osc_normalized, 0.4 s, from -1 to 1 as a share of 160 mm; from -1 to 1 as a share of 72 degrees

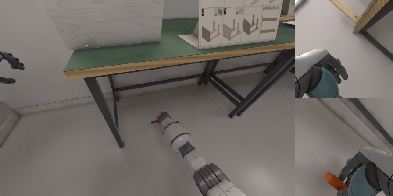R 904 -127 71, 0 -21 -98, 100 5 -1, 17, tips 21 39 153, 33 78 154, 9 76 154. L 722 613 715, 50 29 -82, -86 5 -51, 46, tips 21 -25 153, 34 -91 155, 9 -91 155. Base. Head 2 46. Camera 339 3 974, 70 3 -72, 4 -100 0

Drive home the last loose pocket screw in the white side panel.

[-0.002, -0.001, 0.006, 0.000, 0.000, 0.000, 0.98, 0.007, 0.015, -0.006, 0.002, -0.009, -0.001, -0.003, -0.006, -0.004, 0.000, 0.000, 0.000, 0.000, 0.000, 0.000, 0.23, 0.000, 0.000, 0.000, 0.000, 0.000, 0.000, 0.000, 0.000, 0.000, 0.000, 0.000, 0.000, 0.000, 0.000]
